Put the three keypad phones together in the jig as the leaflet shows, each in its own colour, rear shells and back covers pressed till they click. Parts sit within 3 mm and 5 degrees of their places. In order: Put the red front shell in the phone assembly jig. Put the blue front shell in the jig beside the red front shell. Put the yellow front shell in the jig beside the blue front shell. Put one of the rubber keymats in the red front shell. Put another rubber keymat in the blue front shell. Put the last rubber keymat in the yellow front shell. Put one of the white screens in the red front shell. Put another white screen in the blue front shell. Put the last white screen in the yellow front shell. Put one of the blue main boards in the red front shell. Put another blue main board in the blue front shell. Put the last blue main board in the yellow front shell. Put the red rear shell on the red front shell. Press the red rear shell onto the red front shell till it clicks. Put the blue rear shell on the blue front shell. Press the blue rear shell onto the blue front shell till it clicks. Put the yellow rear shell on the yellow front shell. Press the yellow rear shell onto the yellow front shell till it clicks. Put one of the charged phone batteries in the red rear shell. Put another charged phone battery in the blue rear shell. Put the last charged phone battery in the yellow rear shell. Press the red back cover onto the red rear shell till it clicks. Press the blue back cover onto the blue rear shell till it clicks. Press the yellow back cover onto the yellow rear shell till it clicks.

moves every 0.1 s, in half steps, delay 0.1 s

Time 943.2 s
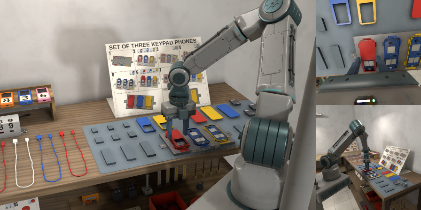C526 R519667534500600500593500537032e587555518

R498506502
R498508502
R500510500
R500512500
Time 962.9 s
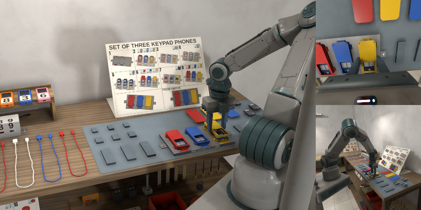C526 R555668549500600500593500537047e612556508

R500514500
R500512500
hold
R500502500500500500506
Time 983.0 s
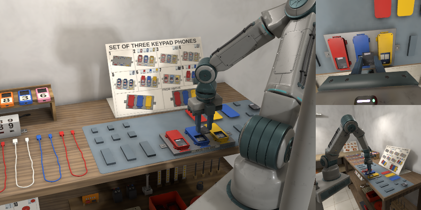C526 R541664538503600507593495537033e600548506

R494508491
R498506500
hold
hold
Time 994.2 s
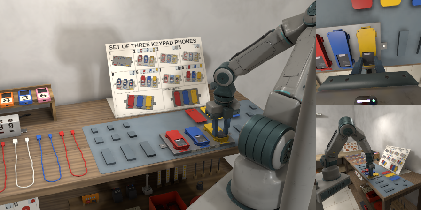C526 R557669541500600501593499537033e614554504

R500500498498500502500
hold
hold
R500500498500500500508
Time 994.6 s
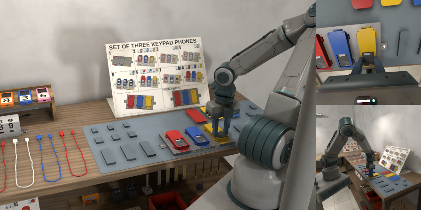C526 R557669541500600500593500537033e615555504

hold
R500500500
hold
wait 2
R500484500
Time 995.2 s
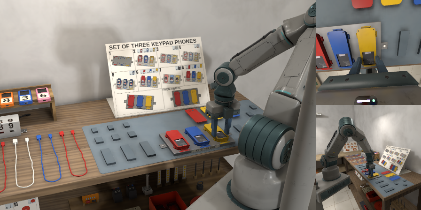C526 R557669541500600500593500537041e615555504

R499470504
R492466523
R481474545500500500518
R471484570
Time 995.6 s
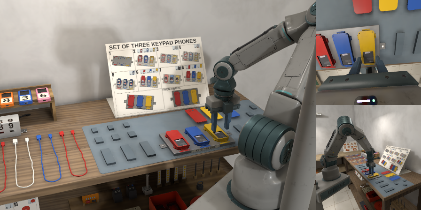C526 R556664544500600500593500537041e615553502

R466492583
R463498589
R463502591
R463506591500500498500
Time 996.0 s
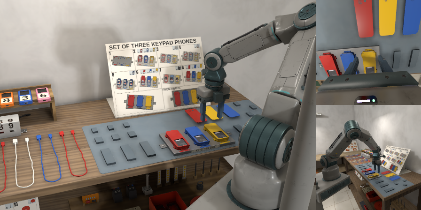C526 R550662560500600500593501537059e611559511

R465510589
R466512583
R471514576
R476514561
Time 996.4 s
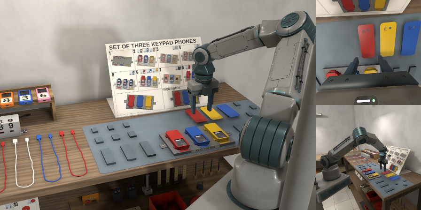C526 R542664578500600499593500537059e603568523

R483514546
R490512522
R497510507
R500506500
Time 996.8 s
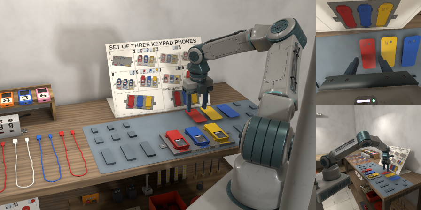C526 R539667586500600500593500537059e598575529

hold
hold
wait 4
R500516500
R500532500
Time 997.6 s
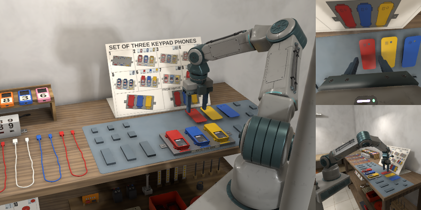C526 R539668586500600500593500537059e598575529

R500536500
R498524500
R498512500
R500504500
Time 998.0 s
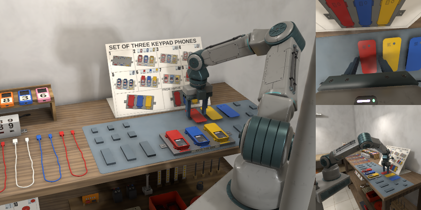C526 R539673586500600500593500537059e598578531

hold
R500498500500500500486
hold
hold
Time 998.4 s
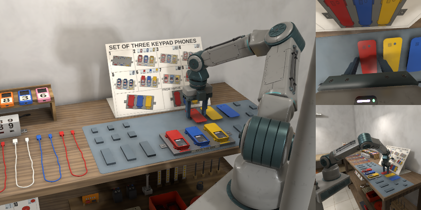C526 R539674586500600500593500537054e598578531

hold
hold
R500500500500500500495
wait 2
R500484500
R499468496
R492454478
